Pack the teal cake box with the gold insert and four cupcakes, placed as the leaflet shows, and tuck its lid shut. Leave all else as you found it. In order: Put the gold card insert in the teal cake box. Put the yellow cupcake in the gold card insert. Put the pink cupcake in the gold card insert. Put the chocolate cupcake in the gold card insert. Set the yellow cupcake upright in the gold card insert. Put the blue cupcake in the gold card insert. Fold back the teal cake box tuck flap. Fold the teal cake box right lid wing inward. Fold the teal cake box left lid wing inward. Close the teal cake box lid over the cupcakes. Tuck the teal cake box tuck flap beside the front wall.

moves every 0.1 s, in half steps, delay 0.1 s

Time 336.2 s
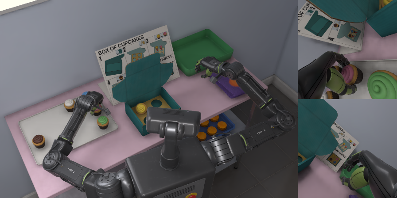C548 R564805567474591533444458571022t515528625i524565625m506565626r490540566l479539559e638796481 L434847549480596520463512408056t515490625i523418626m506419625r490460566l478461559e406818449

Lt500499500i500500499m500501500r500500499
Lr500500498l501500498
Lr500500497
Lt501497499i500503500m500502499l501500498
Lr499499498l500499498
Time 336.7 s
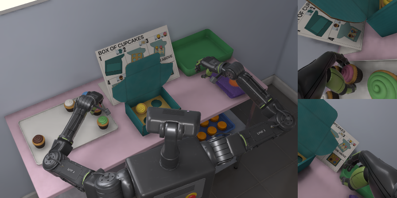C548 R564805567474591533444458571022t515528625i524565625m506565626r490540566l479539559e638796481 L434847549480596520463512408054t515489625i524419625m506421626r491460564l479461558e406818449

hold
L500492498t500496500m500502500r500499499
L500472498r500500499
L500450496
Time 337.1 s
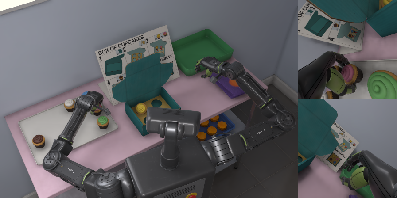C548 R564805567474591533444458571022t515528625i524565625m506565626r490540566l479539559e638796481 L434846549480596520463511408052t515488624i524420625m506422625r490459562l479460556e406818449

L502434484
L505424469
L512426444
L523432421500500498500
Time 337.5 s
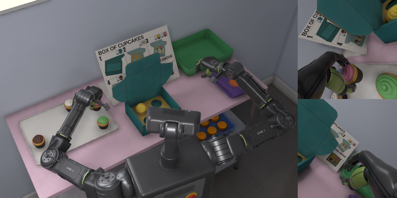C548 R564805567474591533444458571022t515528625i524565625m506565626r490540566l479539559e638796481 L435833546479596521462512408051t515488624i524420625m506422625r490459562l479460556e404813449

L538444409
L552458410
L566472426
L578480447i500503500m500502500
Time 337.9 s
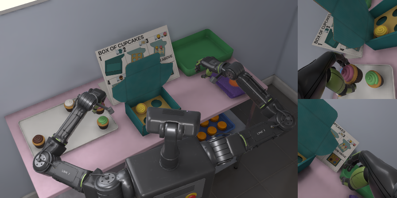C548 R564805567474591533444458571022t515528625i524565625m506565626r490540566l479539559e638796481 L443821528480596521463512408051t515488624i524420625m506422625r490459562l479460556e399809443

L594490475e530486551
L605494500498502500500
L609498524
L607502542
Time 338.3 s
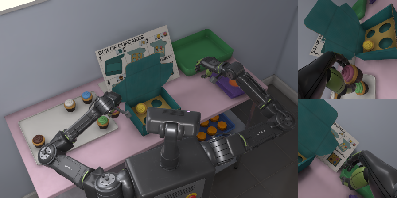C548 R564805567474591533444458571022t515528625i524565625m506565626r490540566l479539559e638797481 L463818522480596521462512408050t515488624i524421625m506423625r490459562l479460556e405807453

L601504555500502500500
L596506566
L591506572
L587506575502502498500
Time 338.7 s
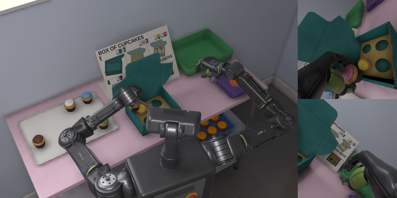C548 R564805567474591533444458571022t515528625i524565625m506565626r490540566l479539559e638797481 L486820534480596520461511408050t515488624i524421625m506423625r490459562l479460556e423805470

L581506575
L574506570502502500500t499496500m500502500e580472533
L559502558e559450523
L541500542e542452515
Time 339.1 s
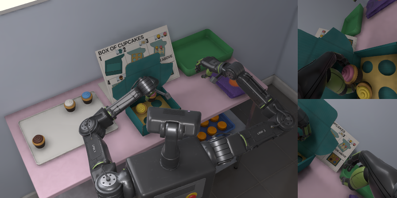C548 R564805567474591533444458571022t515528625i524565625m506565626r490540566l479539559e638797481 L505822550480596520460510409050t515487624i524421625m506423625r490459562l479460556e443801480

L519498522e523472507
hold
hold
hold
